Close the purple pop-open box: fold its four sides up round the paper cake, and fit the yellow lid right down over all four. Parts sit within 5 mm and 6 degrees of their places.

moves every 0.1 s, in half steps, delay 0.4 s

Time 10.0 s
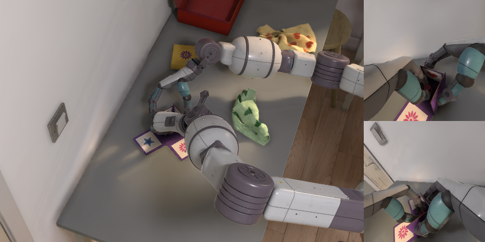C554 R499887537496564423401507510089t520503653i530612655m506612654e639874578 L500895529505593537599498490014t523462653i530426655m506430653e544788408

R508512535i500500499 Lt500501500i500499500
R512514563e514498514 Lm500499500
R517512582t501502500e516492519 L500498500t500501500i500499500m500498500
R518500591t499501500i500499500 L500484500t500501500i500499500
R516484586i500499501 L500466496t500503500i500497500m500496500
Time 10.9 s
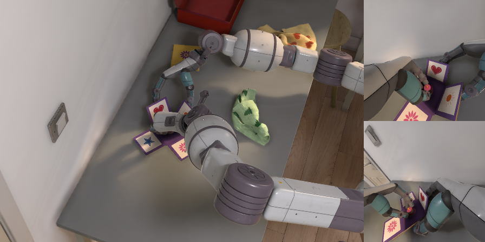C554 R503889556496564423401507510087t523505654i530612654m506612654e642872582 L500893530506593537599498490018t522464654i530424655m506428653e545786407

R486470415533502498500 L488496405532500491500t500510500i500489499m500488500
R484496410533502498500 L489502408533498492500t500511500i500489500m500489500
R485522412532502500500 L492504411531498493500t500511500i500489500m500489500e536624355
R488534422530502499500 L493506415530498495500t500512500i500490500m500489500e545634365
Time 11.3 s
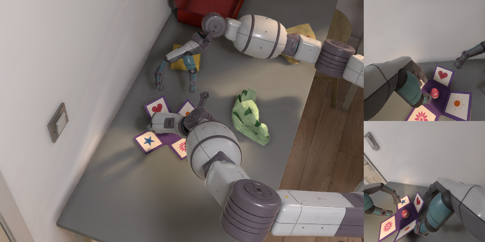C554 R503877559496572431401506512088t521504654i530612655m506612654e642862585 L499884519506588547600498491041t521474653i530412655m506413654e548791384

R490538434526502500500 L495508427526500493500t500512500i500490500m500489500e548622390
R492534450520500499500 L494508444521500495500t500509500i500491500m500491500e543608418
R495526470513500499500 L496506466514500497500t500504500
R498514484509500499500 L498502482507500498500
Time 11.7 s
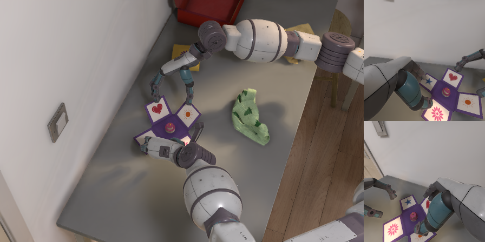C554 R500878542495586450401503515088t521504654i530612655m506612654e639856583 L496883501510575566599495491068t521487653i530398655m506399655e555816354

L499500491503500499500t500499500
R501502498
hold
hold
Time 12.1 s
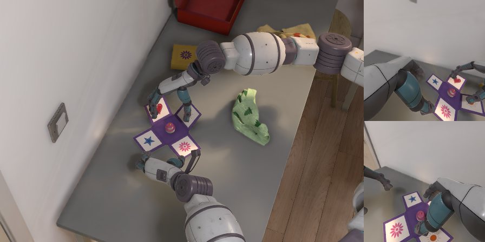C554 R499885533496592462401502516088t521504654i530612655m506612654e636855581 L496883491512565575599494490089t521497653i530388655m506388655e562833342

R500514504m500499500 L499504502
R500528506t500503500i500496500m500495500 L499506502
R500538506t500507500i500493500m500492500 L500512504
R499538502t500510500i500490500m500490500e506516500 L500516504
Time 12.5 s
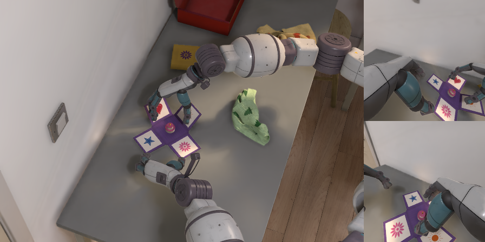C554 R499885533496593463401502516088t521504654i530612655m506612654e636855581 L495883490512564576599493490088t521497653i530388655m506388655e562835341

R500532500t500510500i500489500m500489500e506514500 L500518504
R501524498t500509500i500489500m500489500e504512500 L499516504
R501512498t500509500i500489500m500489500e502506501 L500516504
R500506500t500509500i500489500m500489500 L500514506
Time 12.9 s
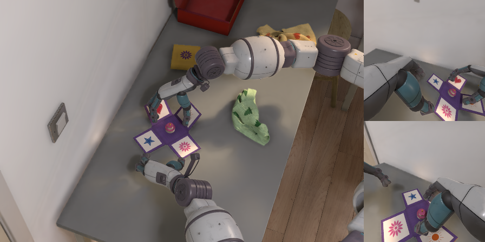C554 R499891534496593463401502516078t521508654i530607655m506606655e637859581 L495885490512564576599493490088t521497653i530388655m506388655e561832342

Rt500509500i500489500m500489500 L499512504
Rt500510500i500489500m500489500 L499508502
Rt500511500i500489500m500489500
Rt500511500i500489500m500489500
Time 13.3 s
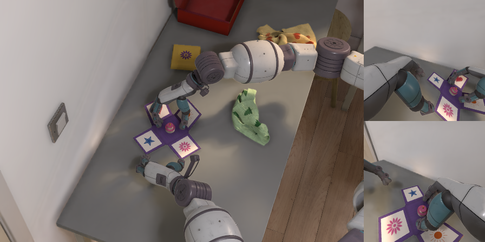C554 R499895533496593463401502516052t522519654i529593655m506592655e637860581 L495889491512564576599493490088t521497653i530388655m506388655e560830344

Rt500511500i500494500m500494500
Ri500494500m500495500
Rt500503499i500497499m500499499
R500500500t500505498i500495498m500498498
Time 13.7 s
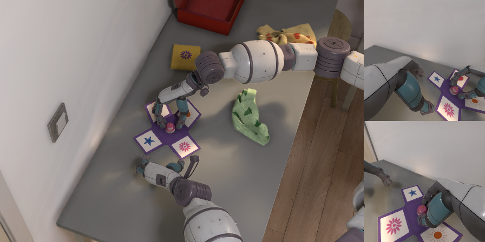C554 R499896534496593463401502516026t522531654i529579655m506578655e637860581 L495890492512564576599493490088t521497653i530388655m506388655e560829345

R501498498
R501484498500498500500t500509498i500492498m500494499
R499470497i500493499m500495500
R499450497499494502500
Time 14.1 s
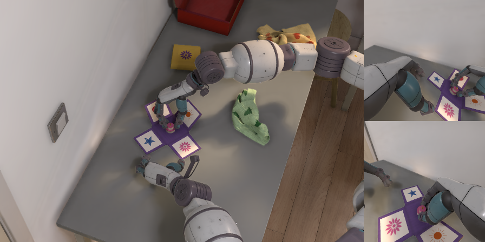C554 R499895534496593463401502516019t522535654i530575655m506574655e637860581 L495890492512564576599493490088t521497653i530388655m506388655e560829345

R500438496500492500500 L499500502
R499434497500492500500t501508498e491462496 L500500511
R499440497500494500500e491462496 L502502522
R500460500 L503504540
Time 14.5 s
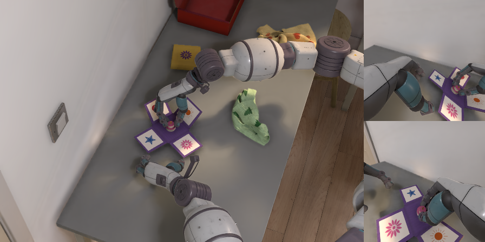C554 R499890533496593462401502514017t521536654i530573655m506572655e637858581 L495890492512564576599493490088t521497653i530388655m506388655e560829345

R500480500500498500500i500494498m500497498 L505506552
R497492501 L505504553
L503504546
L503502531
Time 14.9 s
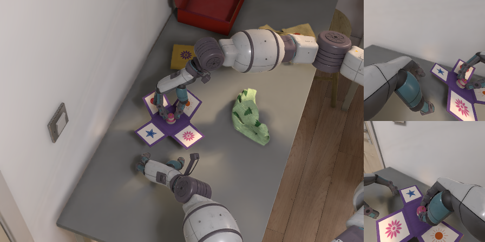C554 R499878532498593462401502510016t521536654i530573655m506572655e635851580 L496890496512564576599493490088t521497653i530388655m506388655e556824350

Rt502509498 L502502518
hold
hold
Rm501497499 L500500500
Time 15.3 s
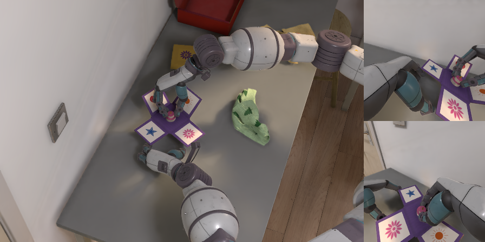C554 R499877533498593462400502509016t521535654i530572655m505572655e635851580 L497892506512565575599493490088t521497653i530388655m506388655e551818359

hold
R501504498t501510498i499494498 L502500501500498500500
R501522498 L511500500500492500500i499500500
R500542500 L518498498500488500500
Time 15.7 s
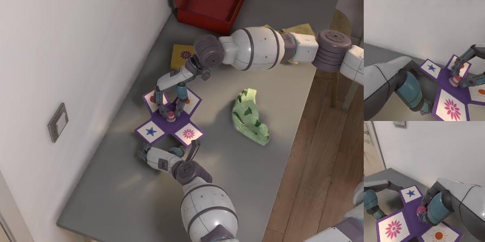C554 R499877533498593462400502509016t521536654i530572655m505572655e635851580 L497892507512564576599493490088t521497653i530388655m506388655e550818360

R500552500 L513498499500490500500
R500548500 Li500501499
R500546500 L500498506
R500544500t503509498i500493498e504516501 L499496514i501500500
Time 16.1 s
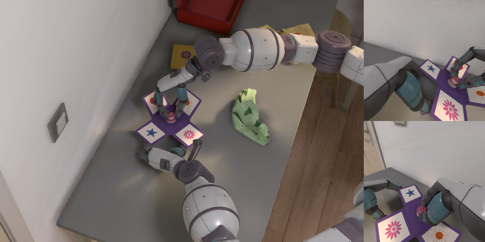C554 R499881532498593462400502509016t520536654i530572655m506572655e635853580 L498891507508564576600493495088t521497653i529387655m506388655e551820359

R502538501 L499492523
R501530503 L499488530t501500500
R499526502 L500486539
R499520502 L499486545
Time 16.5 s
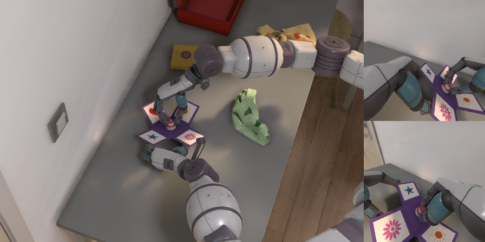C554 R499890532498593462400502509014t521537653i530573655m506569654e636859579 L499891508507564576600493497088t521496653i529388654m506388655e550820360

R499514502 L499486547t502500500
L499488545
R500506500 L500492539
L500496528
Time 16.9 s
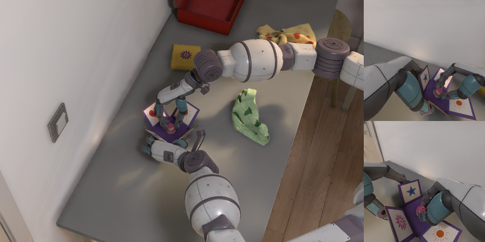C554 R499894532498593462400502509015t522537653i530573655m506571654e636860580 L499889515507564576600493497088t520497653i530388655m506388655e547815367

Rm500496499 L499498514t502499500
hold
hold
hold
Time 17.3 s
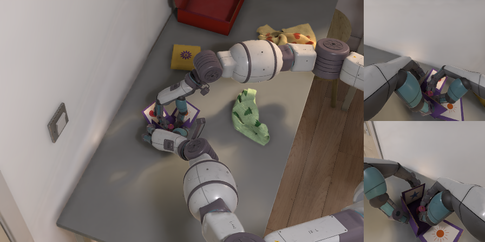C554 R499895533498593463400502509015t522537653i530573655m506571654e636861580 L499887523507564576600493497088t521497653i530388655m506388655e544811375

hold
R506500496500504500500 L503498497502504501500
R514498493500510500500 L509496495502510501500
R522496487500518500500 L513496490500516500500
R526498484500522500500 L515496489500522500500
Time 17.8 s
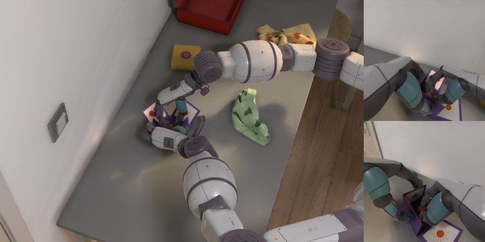C554 R499895533498593463400502509015t522537653i530573655m506571655e636861580 L499887523507564576600493497088t522496653i530388655m506388655e544811376

R522502487498518499500 L515502489500520500500t500499500
R516506491498514499500 L510506491500514500500
R509506495t502507499i499494498m500496498 L506506496
Rt501506499 Lt499500500i499501500
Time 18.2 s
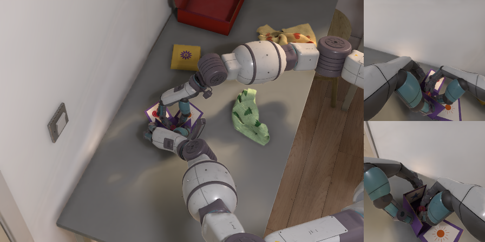C554 R503895530494593463402501520015t522537653i530573655m506571655e640861583 L502886522515564575599493487088t522496653i530388655m506388655e545811373

R501502498500500500500t502507499 L500500500500502500500
Rt502508498i500493498
Rm501496498
Lt500499500i501501500
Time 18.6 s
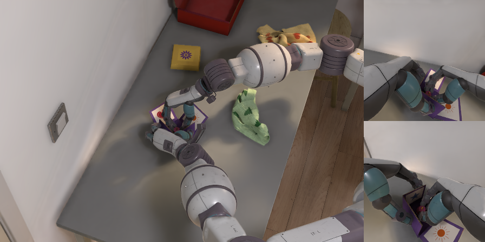C554 R505895529491593463404502526015t521536654i530573655m505571655e641861585 L503886520519564574598493481088t522496653i530387655m506388655e546810371

hold
Rt501504499i500497499m500498499 L500502494500498500500t500503500i501497500m500496500
Rt499500500i499500500m499500500 L501504481t500507500i501492500m500493500
Ri500501500m500501500 L500506463500496500500t500512500i500489500m500490500
Rt500499500 L500508446500492500500t500514499i500488500m500490500
R502488501t500499500i500501500m500502500 L500508435500490500500t500512498i500493500m500489500
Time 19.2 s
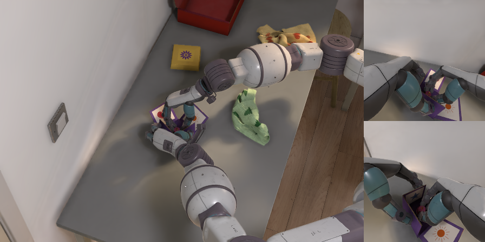C554 R505895529491593464404501527015t522536653i530573655m506571655e641861585 L503886520520564574598493480088t521497653i530388654m506388655e546810371

R500468500t500498500m500502500e499476504 L501508432500492500500t500505499i500495499m500492500
R499436508t500494500i500505499m500505500e495456507 L500506440500494500500
R501410520504498500500t500492500i500510499m500511500 L502506451498494499500
R505406543507496498500t500491500i500512499m500513500 L501506466
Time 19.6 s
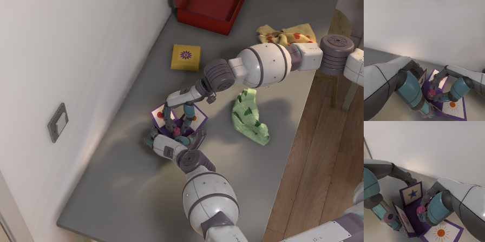C554 R505895529491593463404502526017t521536653i530575656m506572655e641861585 L503888512516564575599494484117t521512652i530373654m506376655e551816361

R506420567510494497500t500491500i500512500m500513500 L499504480500498500500
R507442591512494498500t500491500i500511500m500512500 L499504491
R507462602513494499500t500490500i500510500m500511500e518462520
R509476607513494499500t500489500i500510500m500511500
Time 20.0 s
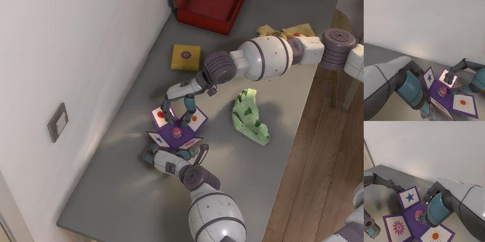C554 R505881532492593465403501526032t521529654i530581655m505580655e641851586 L503889500512564576599493489119t521514652i530373654m506370655e556823350

R510484610513494499500t500489500i500511500m500511500
R510494610513494499500t500488500i500511500m500511500
R509500609514494497500t501489500i500511500m500511500
R509508609514494497500t501488500i500511500m500511500e513490510
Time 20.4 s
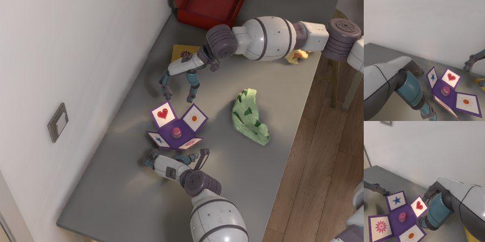C554 R507870551494596473402500522058t521518654i530595655m505596655e645844590 L503889498512564576599494490119t521514652i530373654m506370655e557825348

R509514609513494499500t500489500i500511500m500511500e513494510
R510520610513494499500t500489500i500511500m500511500e512496509
R511526608513494499500t500490498i500509500m500511499
R509532602513494499500t500492498i500507500m501511500
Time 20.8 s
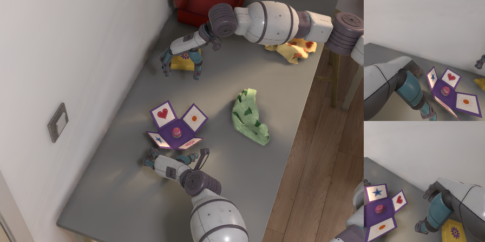C554 R509869574497598482401500517086t521503654i530609655m505610655e647842593 L503889498512564576599494490119t521514652i530373654m506370655e557825348

R508544598513494499500t500495499i500507499m501508500
R506552582513494499500i500505499
R505554558512494498500m500502500
R503544531509496499500
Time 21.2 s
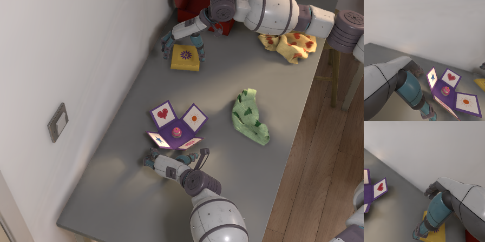C554 R511873597498600491401499512113t521490653i530624655m505624654e649842594 L503889498512564576599494490119t521514652i530373654m506370655e557825349

R501530513
R501516503
hold
hold
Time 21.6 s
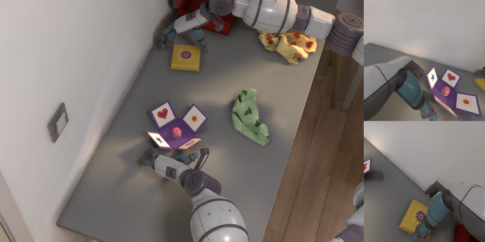C554 R512884612499600498400500508119t521486652i530628654m506630655e649846593 L503889498512564576599494490119t521514652i530373654m506370655e557825349

R500500500
hold
hold
hold
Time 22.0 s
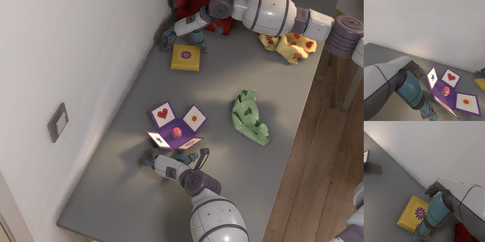C554 R512887613499600500400499508119t521486652i530628654m506630655e649848594 L503889498512564576599494490119t521514652i530373654m506370655e557825349

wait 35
R501518503e503502503 L499500502
R502536507 L498502506
R502544507 L498502510500502500500
R500540504 L497502514500504500500
R500528500 L496502511
R500518500 L497502507500502500500
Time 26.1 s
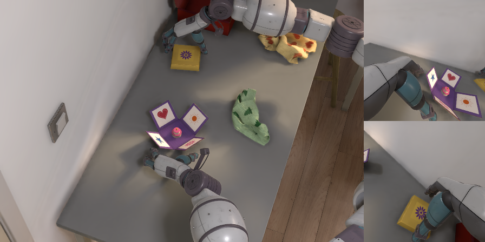C554 R512890613499600500400499508119t521486652i530628654m506630655e649849594 L503889499512564576599493490119t521514652i530373654m506370655e557825349

hold
hold
hold
hold
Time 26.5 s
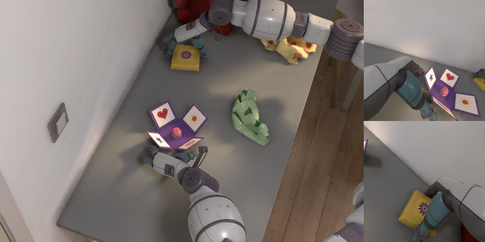C554 R512896614499600500400499508119t521486652i530628654m506630655e650852594 L502890501514564576599493488119t521514652i530373654m506370655e555822352

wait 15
Rt500501501i500498501m500498500
Rt500504502i500495501m500495500
hold
Rt500506501i500496500m500496500
Rt500505501i500497500m500496500
Ri500497500m500495500
